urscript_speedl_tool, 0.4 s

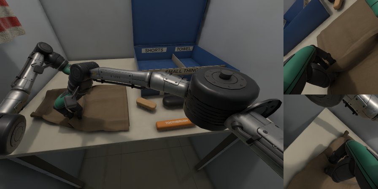R -268 348 258, -1 100 2, -99 0 -10, 2, tips 15 32 124, 22 49 125, 6 49 126, -12 48 122, -28 49 110. L -298 348 440, 0 100 1, -98 0 -17, 2, tips 19 -34 123, 28 -51 124, 2 -52 125, -12 -49 122, -28 -49 109. Base. Head 0 22. Camera 373, 0 66 75, 100 0 0

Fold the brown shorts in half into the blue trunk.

speedl(in_tool([0.000, 0.000, -0.052, -0.01, -0.05, 0.00]), a=5) # right
rq_move(255) # right
set_thumb([0.000, 0.000, 0.000]) # right
set_index([0.000, 0.000, 0.000]) # right
set_middle([0.000, 0.000, 0.000]) # right
set_ring([0.000, 0.000, 0.000]) # right
set_little([0.000, 0.000, 0.000]) # right
speedl(in_tool([0.001, 0.000, -0.052, -0.02, -0.05, 0.00]), a=5) # left
rq_move(255) # left
set_thumb([0.001, -0.002, -0.002]) # left
set_index([-0.001, 0.005, 0.000]) # left
set_middle([0.000, 0.003, 0.000]) # left
set_ring([0.000, 0.000, 0.000]) # left
set_little([0.000, 0.000, 0.000]) # left
set_base([0.000, 0.000, 0.000])
set_head([0.00, 0.00])
